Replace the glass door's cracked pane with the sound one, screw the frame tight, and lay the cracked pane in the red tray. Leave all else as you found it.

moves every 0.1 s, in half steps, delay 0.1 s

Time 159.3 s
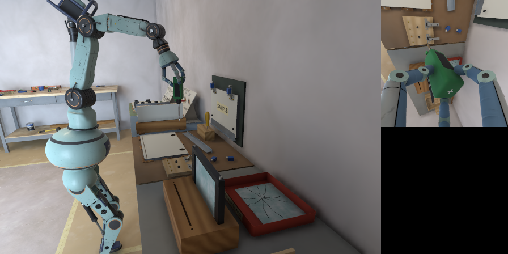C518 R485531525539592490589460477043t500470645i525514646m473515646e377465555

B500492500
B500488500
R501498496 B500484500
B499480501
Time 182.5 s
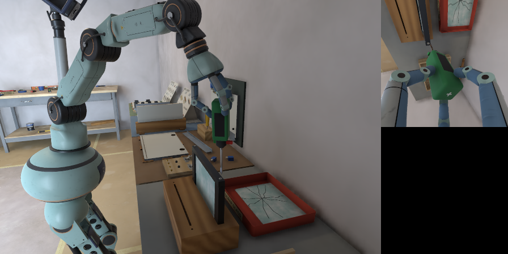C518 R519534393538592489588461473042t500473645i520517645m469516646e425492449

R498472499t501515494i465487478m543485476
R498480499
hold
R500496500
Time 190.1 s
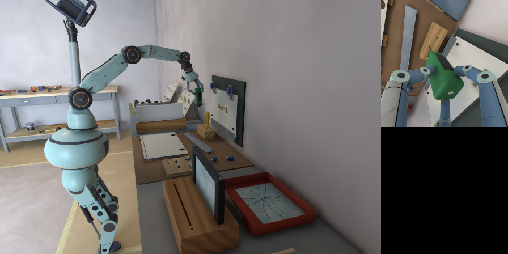C518 R514564645538592510589461522043t500473646i523515646m472519646e412499595

R545554546t499513495
R524542526501500498500t499513495
R507524509t499513495
R500506500t499513495
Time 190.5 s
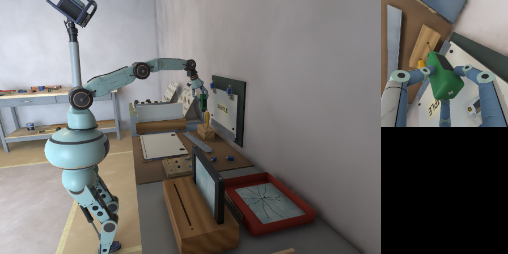C518 R521575653538592510589461523043t500473646i523515646m472519646e422522603

R499500497t499513495
Rt499513495
Rt499513495
Rt499513495
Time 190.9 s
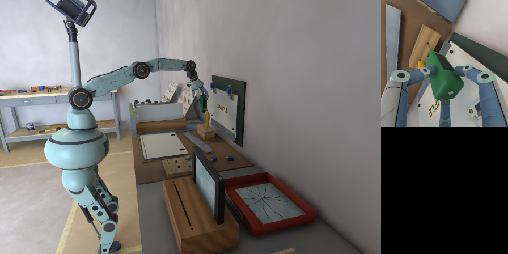C518 R521576653538592511589460522043t500473646i523515646m472519646e422521603

Rt499513495
Rt499513495
R501496498t499513495
Rt499513495
Rt499513495
Rt499513495
Rt499513495
R500500500t499513495
R499506502500502500500t499513495
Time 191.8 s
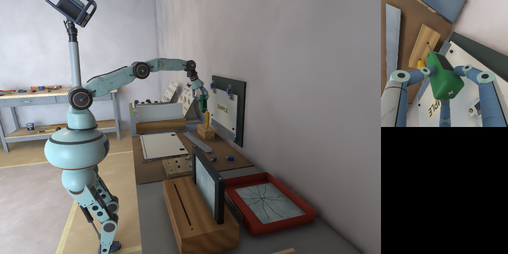C518 R521576653538592511589460522043t500473646i523515646m472519646e422521603

R497510501500504500500t499513495
R497510501500506500500t499513495
R497510501t499513495
R500512500t499513495
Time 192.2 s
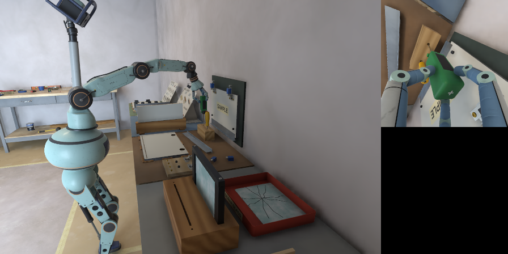C518 R521578653538592510590460520043t500473646i523515646m472519646e422522603

R500510500t499513495i465489480
R498510499t499513495
R498508499t499513495m542485476
Rt499513495
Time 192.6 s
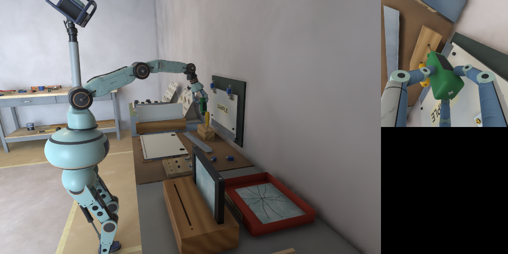C518 R521581653538592510590460520042t500473646i523515646m472519646e422522603

Rt499514495m541485476
Rt499514495
Rt499514495
R500502500t498514494
R500510500t498514494
R502520501t498514494
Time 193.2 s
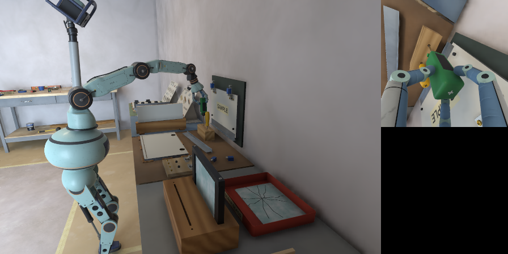C518 R521582654538592510590460519042t500472646i523515646m472518646e422522603

R504532501t498514494
R504540500t498514495
R504542500t498514495
R504534501t498514495
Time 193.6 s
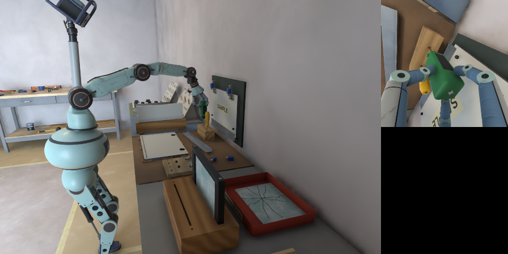C518 R522589654538592510590461520042t500473646i523515646m472519646e423525604

R502524501t498514494i465490480
R502514501t498514494
R502510501t498514494
R500506500t498514495
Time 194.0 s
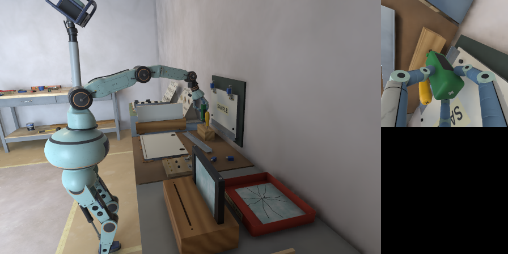C518 R522595654538592510590461519042t500473645i523515646m472519646e424528604

R500502500t498514495
Rt498513495
Rt498513495
Rt498513495
R502502501t499507497i482493492m522490491
Rt500501500i499500500m501500500
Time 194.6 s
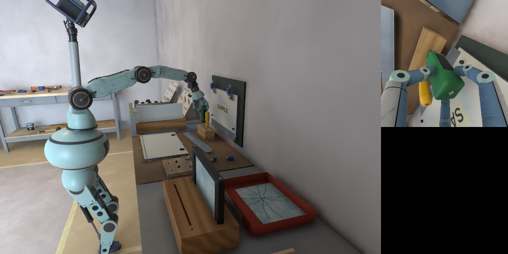C518 R522595654538592510590461519043t500473645i523515646m472519646e424528604

Rt500498500i501501500m498501500
Rt500496500i503502500m497502500
Rt500489500i510506500m492504500
Rt500488501i512506500m491504500
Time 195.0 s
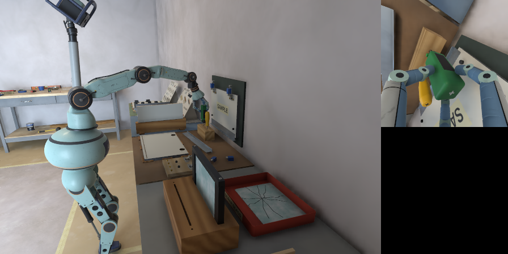C518 R522595654538592510590460520048t500470645i526516646m469520646e424528604

R500500500i509504500m494502500
Ri504501500m500499500
R500494500
R500484500
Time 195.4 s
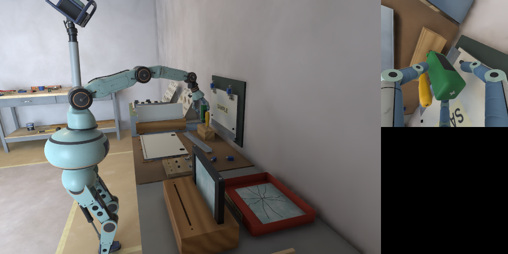C518 R522596654539592510590460520068t500459646i536521646m462523646e424528604

R500470500
R500456500
R500446500
R500440500
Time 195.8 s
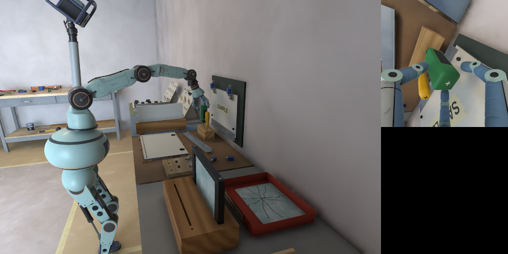C518 R522590654539592510590460520067t500459646i536521646m464522646e423526604

R498444499
R495444496
R483450489
R463460480
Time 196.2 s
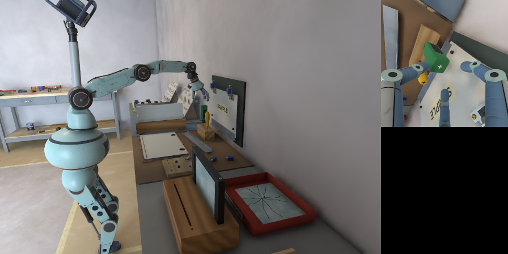C518 R522577654539592510590460519067t500459646i536521646m464522646e423524604

R448468472
R436468466
R425466460
R426466458
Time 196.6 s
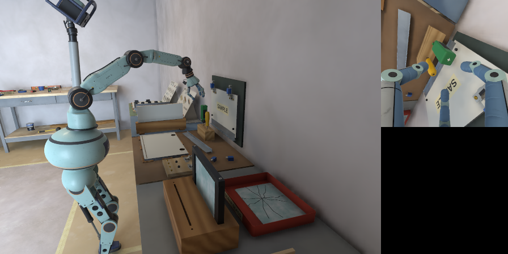C518 R512569648539592510589460519067t500459646i536521646m464522646e413502598

R433472462
R450480473
R468486484
R486494493
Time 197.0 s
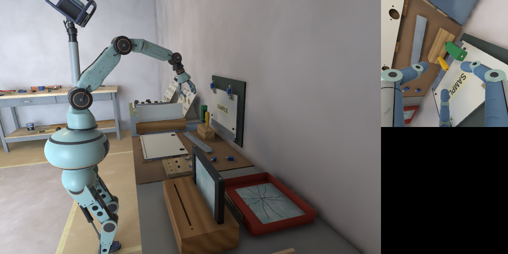C518 R498563641539591510589459519067t500459646i536521646m464522646e401485591

hold
R500500500
hold
hold
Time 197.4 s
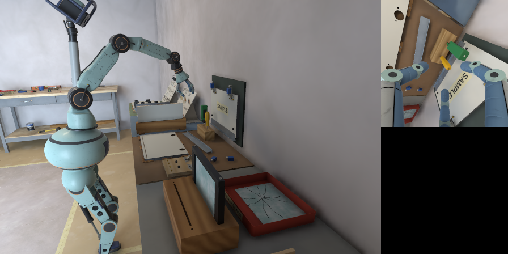C518 R496562640539592510590460520067t500459646i536521646m464522646e399483590

hold
hold
hold
hold
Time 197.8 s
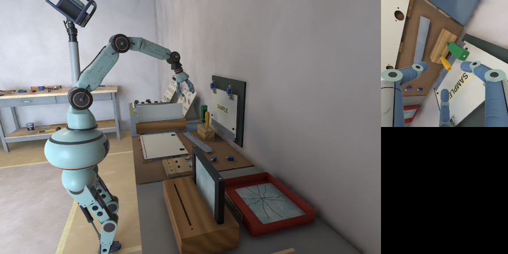C518 R496562640539592510590460520067t500459646i536521646m464522646e399483590

hold
hold
hold
hold
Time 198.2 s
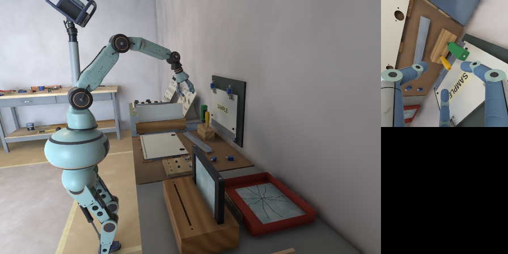C518 R496562640539592510590460520067t500459646i536521646m464522646e399484590

done
